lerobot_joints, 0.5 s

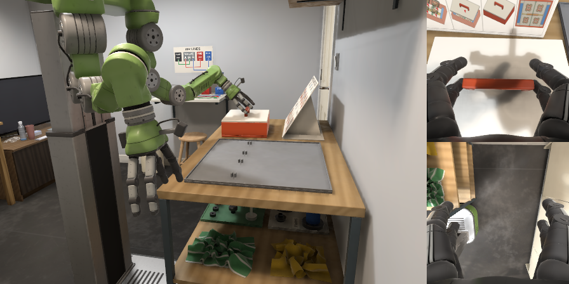R joints 45 -21 96 35 55 -130 93, 416 -488 138, 18 1 -98, 3 -100 0, 126, tips 18 -74 147, 18 74 147, -18 74 147, -18 -74 147. L joints 63 -8 57 61 71 -102 66, 454 584 125, 72 3 -69, 4 -100 0, 91, tips 19 54 147, 18 -53 147, -18 -58 146, -18 61 145. Torso joints 739. Base. Camera 676 -1027 412, -24 93 -28, 97 24 -3
{"right_j1.pos": 44.8, "right_j2.pos": -20.6, "right_j3.pos": 96.3, "right_j4.pos": 35.1, "right_j5.pos": 54.8, "right_j6.pos": -130.3, "right_j7.pos": 92.7, "right_grip.pos": 100, "right_thumb_x.pos": 18.4, "right_thumb_y.pos": -73.8, "right_thumb_z.pos": 146.7, "right_index_x.pos": 18.4, "right_index_y.pos": 73.7, "right_index_z.pos": 146.7, "right_middle_x.pos": -18.4, "right_middle_y.pos": 73.7, "right_middle_z.pos": 146.7, "right_ring_x.pos": -18.4, "right_ring_y.pos": -73.7, "right_ring_z.pos": 146.7, "left_j1.pos": 63.1, "left_j2.pos": -7.6, "left_j3.pos": 57.1, "left_j4.pos": 60.6, "left_j5.pos": 71.0, "left_j6.pos": -102.0, "left_j7.pos": 66.1, "left_grip.pos": 72, "left_thumb_x.pos": 18.5, "left_thumb_y.pos": 54.0, "left_thumb_z.pos": 146.6, "left_index_x.pos": 18.4, "left_index_y.pos": -53.4, "left_index_z.pos": 146.8, "left_middle_x.pos": -18.4, "left_middle_y.pos": -58.5, "left_middle_z.pos": 145.9, "left_ring_x.pos": -18.4, "left_ring_y.pos": 60.8, "left_ring_z.pos": 145.5, "t1.pos": 739.0, "forward.pos": 0.0, "left.pos": 0.0, "turn_left.pos": 0.0}

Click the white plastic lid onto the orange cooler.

{"right_j1.pos": 44.9, "right_j2.pos": -20.3, "right_j3.pos": 96.3, "right_j4.pos": 35.3, "right_j5.pos": 55.3, "right_j6.pos": -131.0, "right_j7.pos": 93.1, "right_grip.pos": 100, "right_thumb_x.pos": 18.4, "right_thumb_y.pos": -73.8, "right_thumb_z.pos": 146.7, "right_index_x.pos": 18.4, "right_index_y.pos": 73.6, "right_index_z.pos": 146.7, "right_middle_x.pos": -18.4, "right_middle_y.pos": 73.6, "right_middle_z.pos": 146.7, "right_ring_x.pos": -18.4, "right_ring_y.pos": -73.6, "right_ring_z.pos": 146.7, "left_j1.pos": 63.1, "left_j2.pos": -7.9, "left_j3.pos": 58.0, "left_j4.pos": 61.6, "left_j5.pos": 71.5, "left_j6.pos": -103.8, "left_j7.pos": 67.9, "left_grip.pos": 73, "left_thumb_x.pos": 18.5, "left_thumb_y.pos": 54.0, "left_thumb_z.pos": 146.4, "left_index_x.pos": 18.4, "left_index_y.pos": -53.7, "left_index_z.pos": 146.8, "left_middle_x.pos": -18.4, "left_middle_y.pos": -13.6, "left_middle_z.pos": 141.9, "left_ring_x.pos": -18.4, "left_ring_y.pos": 13.7, "left_ring_z.pos": 141.9, "t1.pos": 737.2, "forward.pos": 0.1, "left.pos": 0.0, "turn_left.pos": 0.0}
